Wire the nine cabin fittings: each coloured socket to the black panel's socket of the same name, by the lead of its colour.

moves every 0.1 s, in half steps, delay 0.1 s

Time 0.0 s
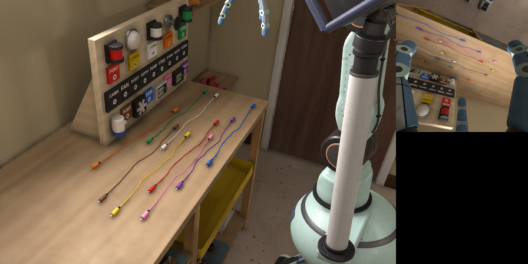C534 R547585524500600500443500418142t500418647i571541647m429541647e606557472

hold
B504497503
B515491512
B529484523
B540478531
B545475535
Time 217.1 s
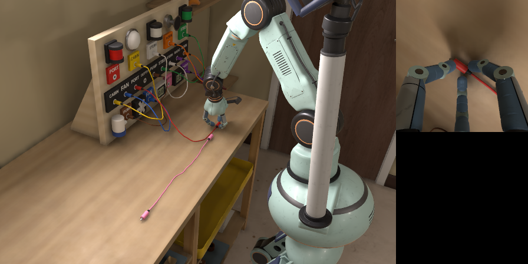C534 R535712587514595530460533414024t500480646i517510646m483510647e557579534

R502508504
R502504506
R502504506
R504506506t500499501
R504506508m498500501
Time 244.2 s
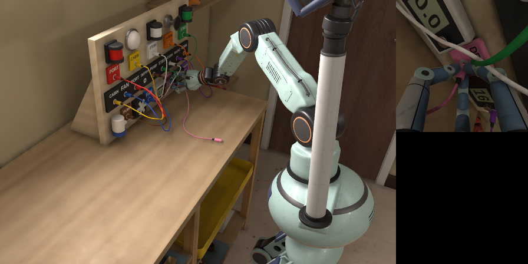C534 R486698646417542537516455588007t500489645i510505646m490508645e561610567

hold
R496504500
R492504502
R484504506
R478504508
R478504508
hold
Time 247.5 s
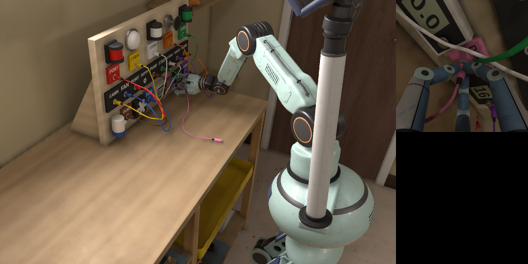C534 R486699646415528545528452583007t500489645i510504645m491509645e559613568

R494502502
R488502504
R482502506
R478502508
R474502510
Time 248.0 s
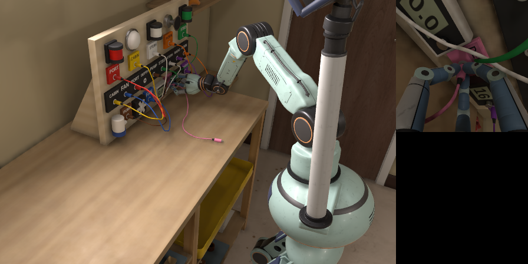C534 R485699646416528545529452583006t500489645i510504645m492509645e559613568

hold
hold
Rt500526480i468486469m523478473
hold
Rt500492504i501505505m489496508
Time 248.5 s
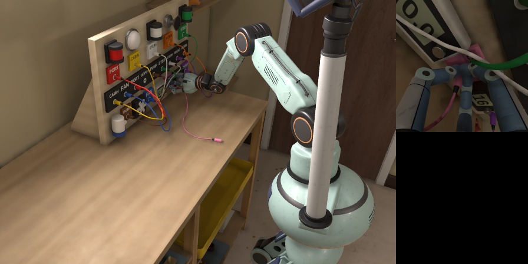C534 R482698646415528545528452583000t500492643i506499642m503508639e558614568

Rm490496507
R498504504i499505504m491495506
R500494502500500500500i497504502m494494504
R504492500t500490501i516514502m480506504
R508496500i519516501
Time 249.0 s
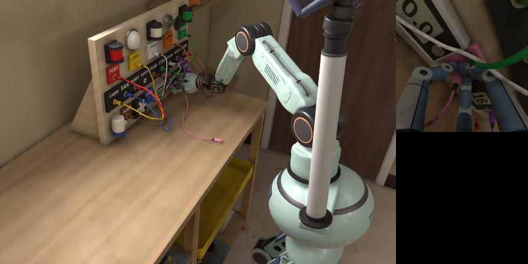C534 R483697646415528545528452583004t500485647i507497645m500508644e558613568

R510500500t500495499i520517500m484505501
Ri514514500m490500500
Ri509510501m495499500
Rm498499500
Ri504503502
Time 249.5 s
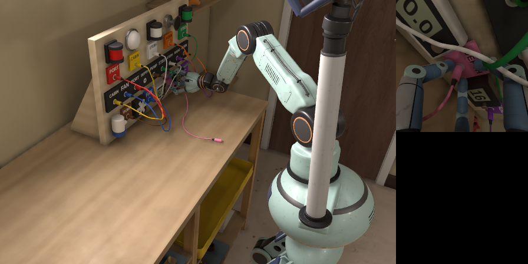C534 R485697646415528545529452583035t500477646i525517645m480512646e559612568

Rt500500501i503502503
Ri502501503
Ri501500503
Ri500499503
R498508502502498506500
R500516502506498514500i500499502
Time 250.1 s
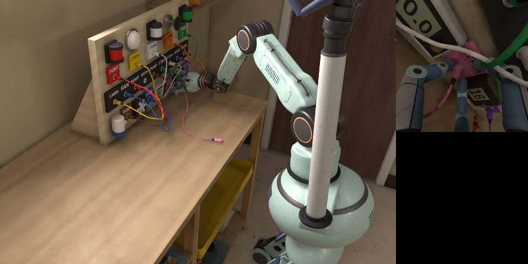C534 R485696646415527545529452583033t500477647i523515647m480512646e559612568

R500518502508498516500i500498501
R500516500508498514500i499498500
R502510498504498510500i498498500
R502504498502500504500i498498499
Ri498499499
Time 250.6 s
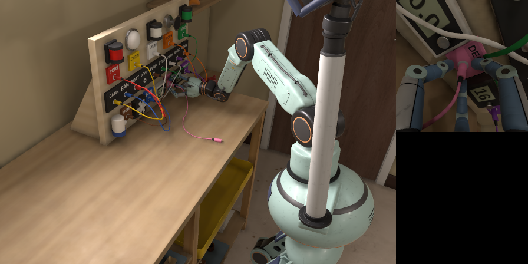C534 R485699646412514545533451581031t500477647i522513648m480512646e559620571

Rt500506500i493496499m504498500
Ri494497499
Rt500506499i495497499m504498500
Rt500506500i495497500m504497500
Rt500505500m504497500
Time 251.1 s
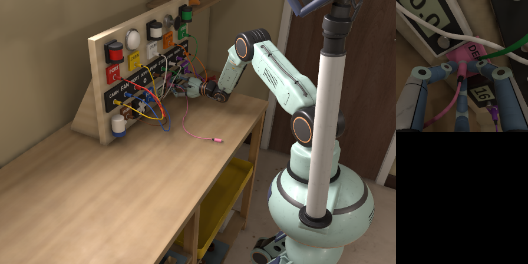C534 R486699646412514545533451580019t500484647i515509646m484510647e559620571

Rt500505500i496497500m504497500
Rt500500499i495497500m504498500
Ri499499499m505498500
Rt500507497i492495495m507496496
Rt500521489i476486482m523487483
Rt500528483i468482473m530483474
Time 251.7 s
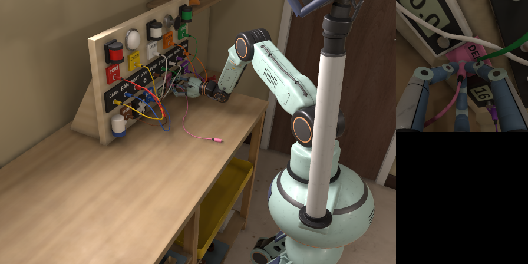C534 R486699646412514545533451580011t500487646i511506647m488507647e559620571

Ri469482475m529483476
Rt500525484
hold
Rt500528481i467480470m532482472
Rt500531478i464479465m535480467
Rt500533475i461477460m537478462
hold
R498500502
R494500504
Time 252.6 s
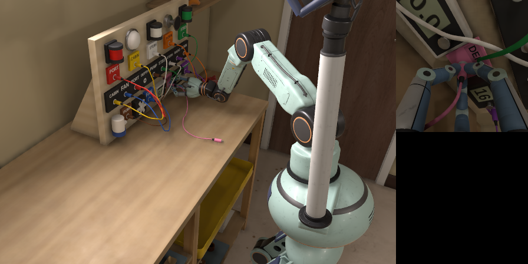C534 R485699646412514545533451580007t500490646i510506646m490506646e559620571

R488500506
R482500508
R482500508
hold
R486500508
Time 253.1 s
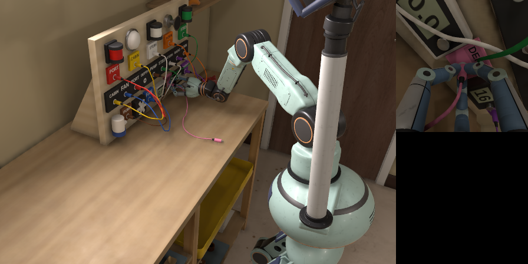C534 R485699646412514545533451580006t500490645i510507646m490506645e558621571

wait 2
R492500504
R498500502i462477462m537479464
R498500502t500524483i470482473m529483474
R498500502t500503495i491494491m509495492
Rt500486501i510505500m490506501
Rt500483502i514507502m487508502
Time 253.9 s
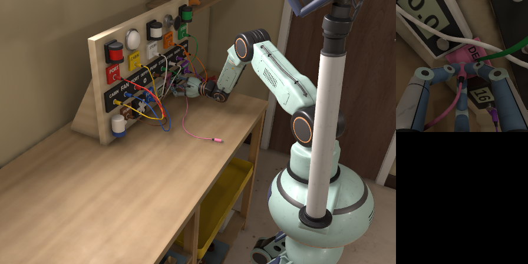C534 R485699647412514545533451580009t500488645i511506645m489506644e559620571

Rt500483503i515509503m485509503
Rt500493500i508505501m492504501
Rt500499500i502501500m498501500
Rt500502500
hold
hold
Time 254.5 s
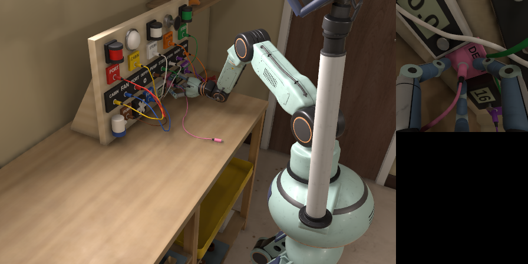C534 R485699647412514545533451580039t500473647i523514646m476514646e559620571

hold
R530500484
R564498469
R593494459
R609488451t500505500i496498500m504498500
R615478445
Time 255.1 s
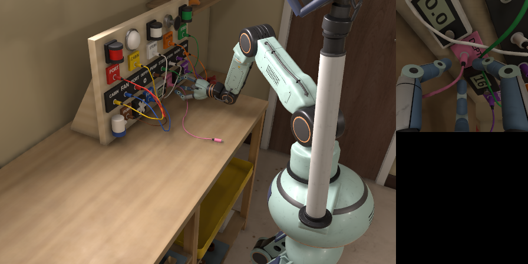C534 R496699641412514546534451580038t500473647i523514646m476514646e563615571

R615468443498496498500t500506500i496498500m504498500
R597458437496486488500t500504500i496498500m504498500
R573452433494476478500t500504498i496497498m505497498
R545468431492464466500t500513494i484491492m516491492
R523490430491456456500t500504498i496497498m504498498
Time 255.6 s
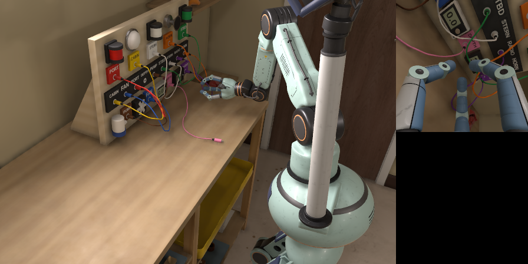C534 R523690624410523538523450584024t500481646i518510646m482510646e579596566

R511502434493454450500t500507497i491495496m509495496
R507504436495454448500t500493504i507504505m493504505
R503504436497456448500m493504504
R499504438499456448500t500493503
R497506436501456448500
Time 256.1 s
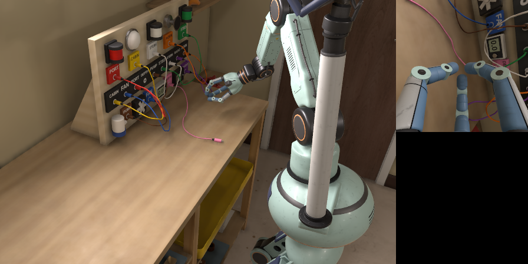C534 R526690605421561501468458585016t500483646i513508646m486508645e580582554

R497508436501458448500
R497508434503460446500
R497508432507458446500
R497508432509458448500
R499510430509460446500
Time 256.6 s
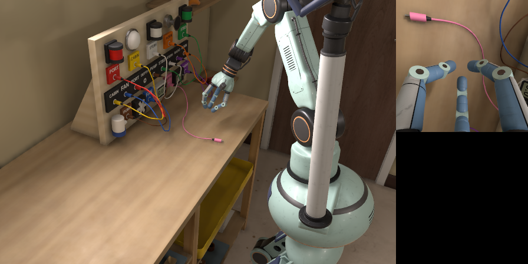C534 R526694584468592478421487560022t500481647i516509647m483510646e570575540

R499510428511460446500
R497510430513462448500
R499514436513466452500
R499522444513470458500
R500538462508478470500
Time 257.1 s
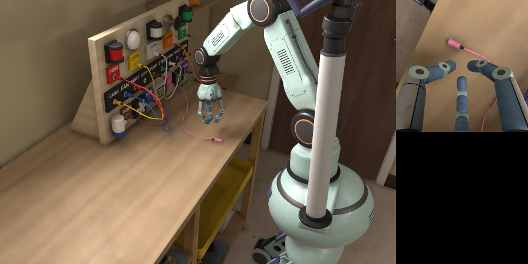C534 R527697567516597485408520533022t500481647i516509647m483510646e560576531

R500546478504488484500
R500532492502496494500
R500514496
hold
hold
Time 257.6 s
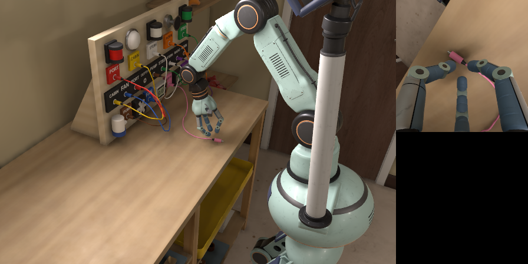C534 R528705562532594492409533524022t500481647i516509647m483510646e551580531

R518514500
R534530498
R528534498
R510528500t500498500i502501500m498501500
R500522500
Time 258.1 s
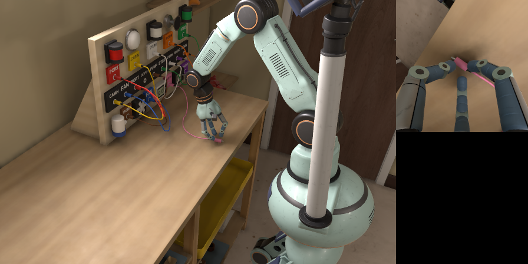C534 R532710562532594491409533524022t500481647i516509647m483510646e551581532

R500514500
R502506500
R506504498
R506504498
R506504498i501501500
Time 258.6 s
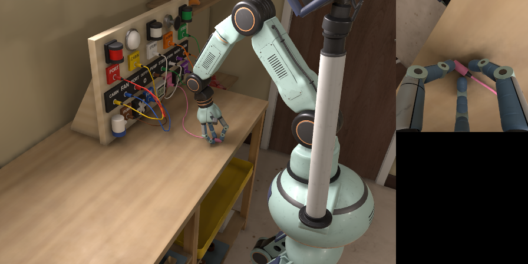C534 R533713561532594491409533524026t500479646i518510647m481511646e550583533

R508506498i502501500
R508506498
Rm499500501
Ri498498501m503498501
hold
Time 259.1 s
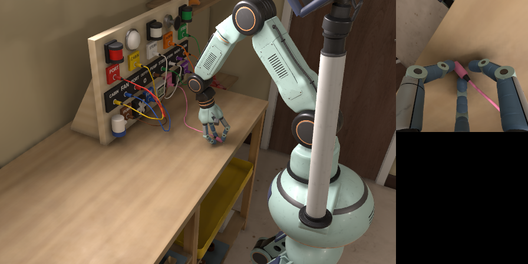C534 R534713561532595492409533524025t500479646i518510646m482510646e551583533

Ri497498501m503498501
Ri500501500m500501500
Rt500505498i494497497m506497497
hold
Rt500505499i495497498
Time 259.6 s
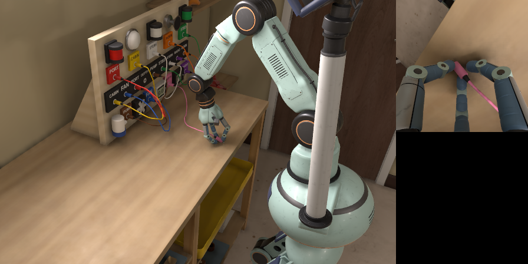C534 R534713561532594492409533524019t500479646i514508646m486508646e551583533

R500504500t500505499i497499499
Rm504498498
Rt500505498i497498498
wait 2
R498500500t500507498i495497498m506496497
R498494500
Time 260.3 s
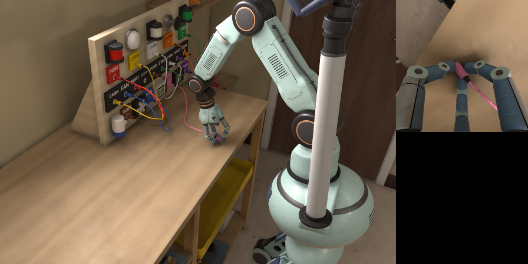C534 R534713561532594491409533524015t500481646i512506644m488507645e550583533

R502490500t500508497i493496497m508495496
R504486498t500508496i491495495m509494495
R502468500502502502500t500508497i489495495m511494495
R498448502504506504500t500508497i489495494m511494494
R494440506512518510500t500509496i488494493m512494493
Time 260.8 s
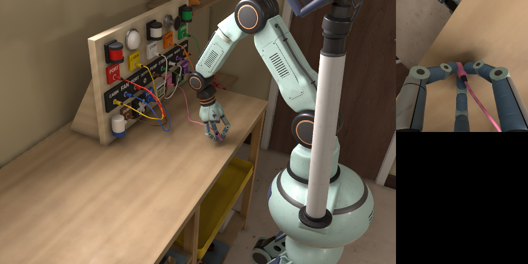C534 R535709561531595492409532525010t500484645i511505644m489506644e553580532

R490442508520532518500t500510495i487494492m513493492
R486456512526542522500t500511495i486493492m514493492
R484472516530546526500t500511494i485493491m515492491
R482484516528546528500t500512494m516492490
R482486516524548530500i483492490m516491490
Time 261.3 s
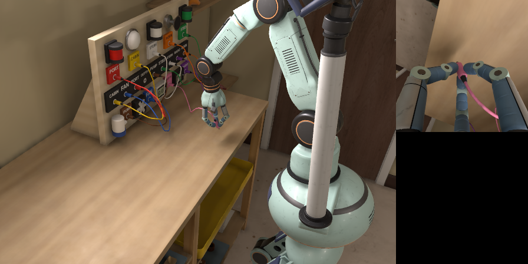C534 R531697564514599504417509556009t500485645i510505644m490506644e564570523

R482490516522550532500t500513493i482491489m517491489
R482492516520548534500t500514493i482491488m518490488
R482492514516548538500t500515492i481491487m519490487
R484494514509546540500i480490486m520489486
R484494516507548542500t500516491i479490486m521489486
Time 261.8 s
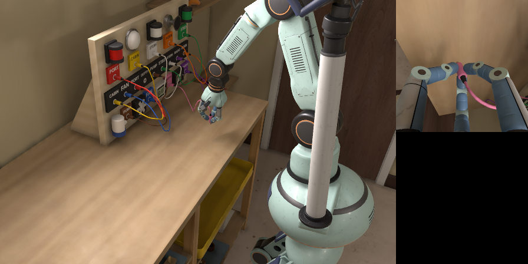C534 R525694569487596524458473586009t500485645i510505644m490505644e572565517

R486492516505544540500i479489485m522489485
R490492510502530528500t500518490i478489484m523488484
R496496508502520518500t500518489i477488483m523488483
R498498508502514514500t500519489i476488482m524487482
R496498504500512512500t500519488i475487481m525487481
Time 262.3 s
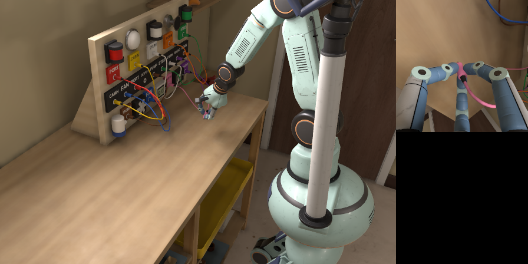C534 R522692573471590533492463593008t500486645i510505644m490506644e573564516

R496496504498510512500t500520488i474487480m526486480
R496496506498510512500
R496496508498512514500t500521487i473486478m527485478
R494492514498522526500t500522486i472486477m528485477
R492488520496534538500i471485476m529484476
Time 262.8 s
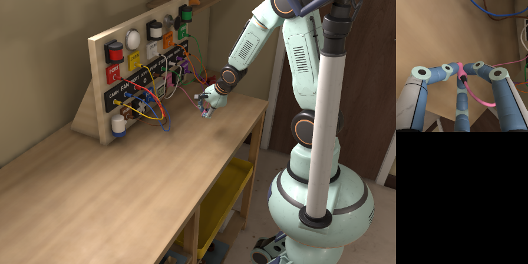C534 R521691574465586537508463593008t500486644i510505644m491506644e574564516

R490484526493540544500t500523485m529484475
R488484528489540546500i470484474m530484474
R484482530487538548500t500524484i469484473m531483473
R480480530485536550500
R480482530481534550500t500525483i468483471m532483471
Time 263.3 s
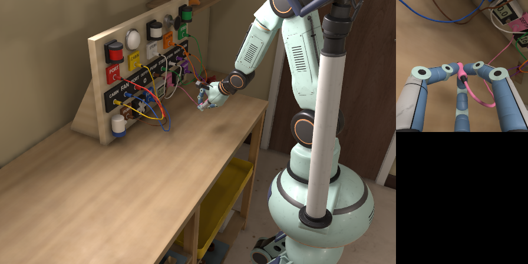C534 R517686581448571546550482585007t500486644i509505644m491506644e573565519

R478482526479530550500t500526482i467483470m533482470
R472480524477528552500
R468480522475526552500t500527481i466482468m534481468
R464480520473522554500i466482467m535481467
R462480516473520554500
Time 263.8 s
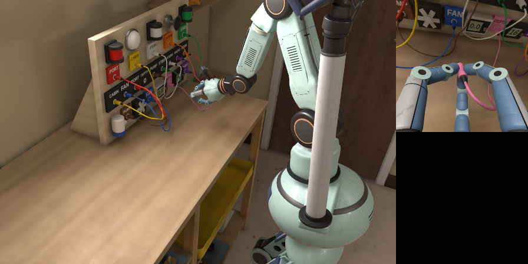C534 R510680589432552551570527566007t500487644i509506643m491506644e570568526

R456484509471518552500
R450484505471516552500
R436486507471514552500
R422492509471512548500
R412496519482508534500
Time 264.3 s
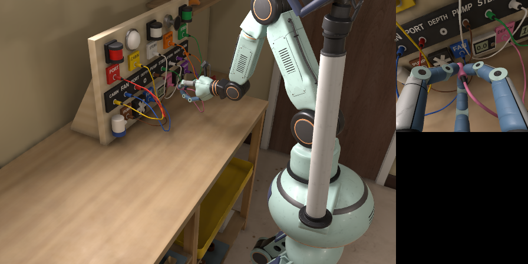C534 R496675592420529553554573542007t500487644i509506643m491506644e562575534

R412500529492504516500
R420502527
R436504519
R464502510
R486500504
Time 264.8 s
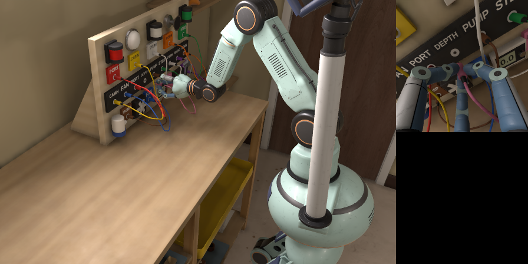C534 R474675598418521554543584532007t500487644i509506643m491506644e552584537

hold
R502500500
hold
R494500504500500498500
R486500508
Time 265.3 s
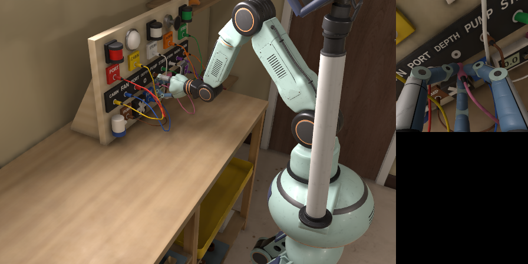C534 R473675599418521554543584533007t500487644i509506643m491506644e551585537

R482502510498500496500
R480502510t500528480i466480467m534480466
R482500508
R484500508
R486500508
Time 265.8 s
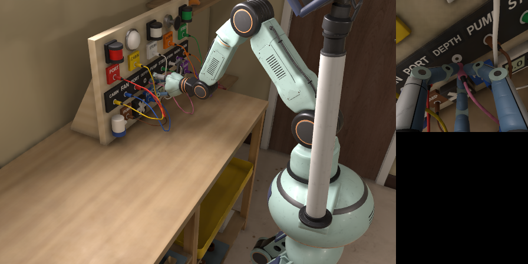C534 R468675601419523554545584532007t500487644i509505643m491506644e550586537

R486500506
R484500508
R482500508
R482500508
R478500510500500498500
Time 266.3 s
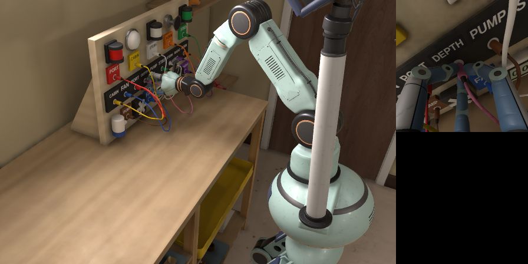C534 R464675603419523554545584532007t500487644i509506643m491506643e548587537

hold
R486502506500500500500
hold
hold
R494502504
R500502500t500527481i467480468m533480468
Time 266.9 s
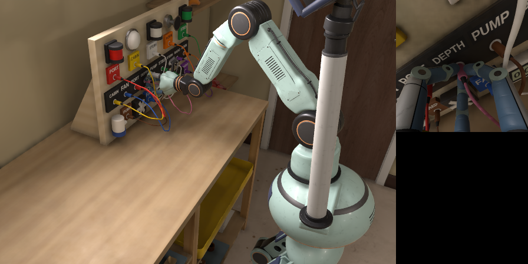C534 R463675603419524554545583531007t500487643i509506643m491506643e548588537

R500502500t500519488i475486480m525485480
Rt500501498i496497496m504497496
Rt500488503i512507503m488506503
R498500500t500487503i515509503m485508503
Rt500487503i515510504m484509504
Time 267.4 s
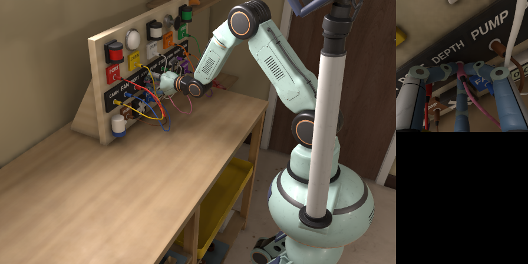C534 R463675603419524554545583532013t500483644i512506643m489507643e548587537

Ri507504502m493504502
Ri501501500
Rt500493502i499499500m501500500
hold
hold
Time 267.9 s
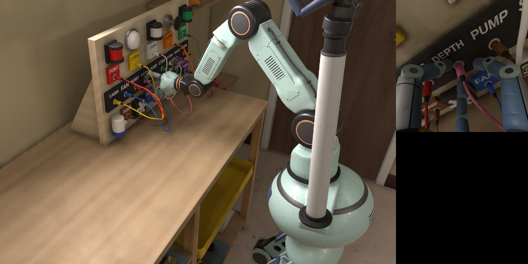C534 R464675603419524554545583531038t500475646i524514647m476514647e548587537

R514500492t500493503
R534498482
R554498475t500500501
R568496469t500504499
R576490463
